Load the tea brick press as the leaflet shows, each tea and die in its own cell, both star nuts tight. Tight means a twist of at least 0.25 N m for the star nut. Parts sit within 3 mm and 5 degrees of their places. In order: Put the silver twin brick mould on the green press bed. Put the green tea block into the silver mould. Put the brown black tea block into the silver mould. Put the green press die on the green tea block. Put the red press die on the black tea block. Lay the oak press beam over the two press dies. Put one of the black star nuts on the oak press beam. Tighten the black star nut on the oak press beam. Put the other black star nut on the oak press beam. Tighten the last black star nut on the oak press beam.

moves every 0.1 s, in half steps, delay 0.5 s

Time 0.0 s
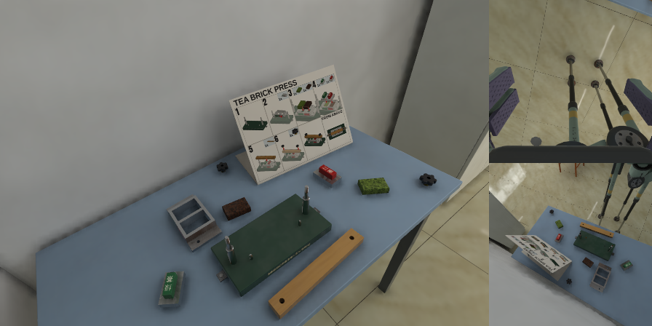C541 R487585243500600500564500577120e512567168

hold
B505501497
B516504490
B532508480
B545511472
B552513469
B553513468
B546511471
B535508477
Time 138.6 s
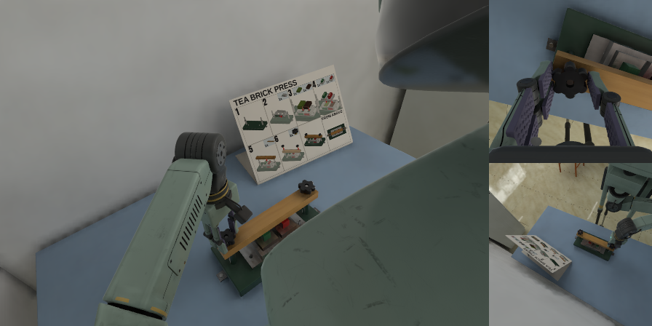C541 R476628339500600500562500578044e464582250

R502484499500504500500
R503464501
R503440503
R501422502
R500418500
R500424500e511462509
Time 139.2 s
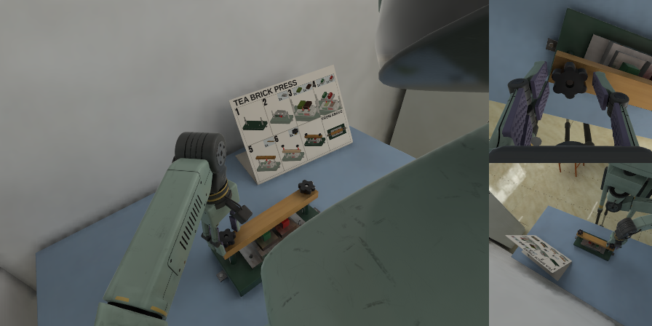C541 R476628339500600500562500578054e464582250

R500444500e511468507
R500466500
R500484500
hold
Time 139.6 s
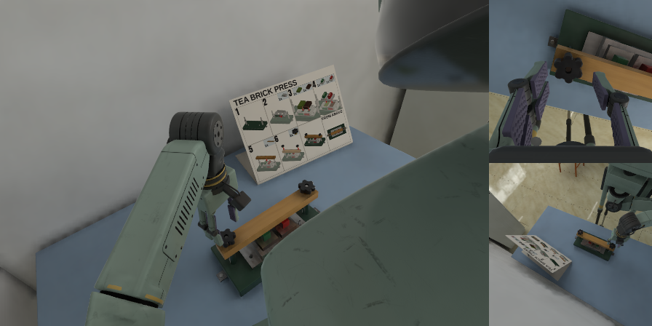C541 R476616339500600500563500577054e464577252

hold
hold
hold
hold
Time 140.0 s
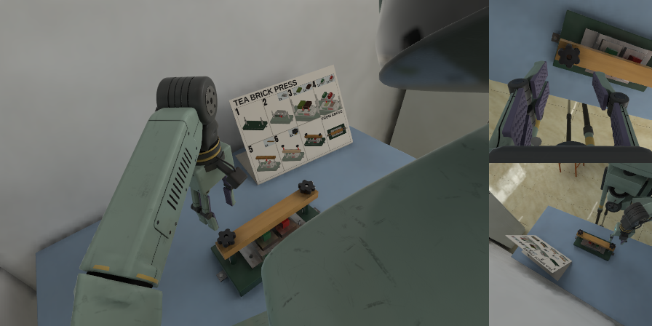C541 R476603339500600500563500577054e466571253

hold
hold
hold
hold
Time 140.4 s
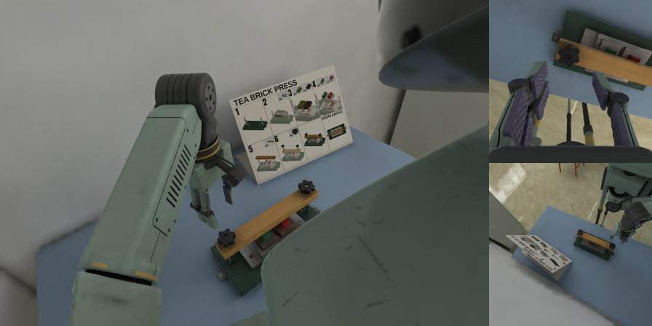C541 R476603339500600500564500577054e466571254

hold
hold
hold
hold
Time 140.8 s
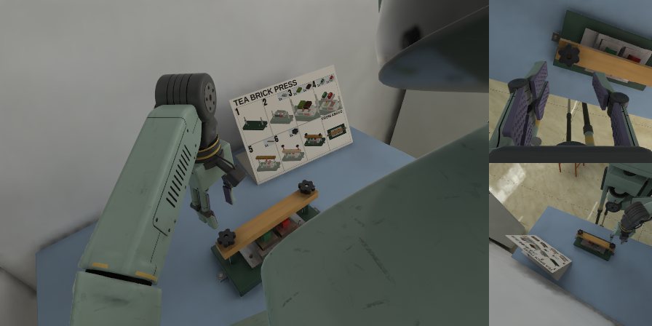C541 R476603339500600500564500577054e466571254

done
